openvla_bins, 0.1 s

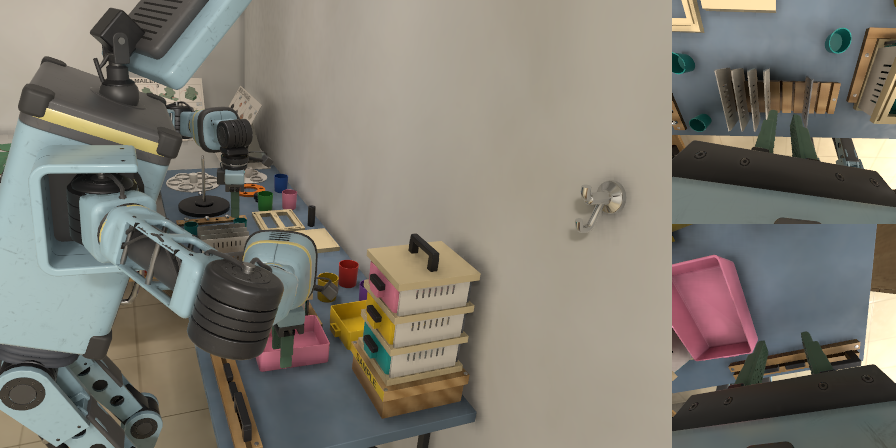R -102 240 1049, -7 91 40, 35 40 -85, 48. L -266 -35 1472, -6 91 40, 15 41 -90, 20. Base. Camera 738, 6 -91 -40

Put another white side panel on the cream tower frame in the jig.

128 128 128 128 128 128 111 122 132 136 128 123 125 46 128 128 128
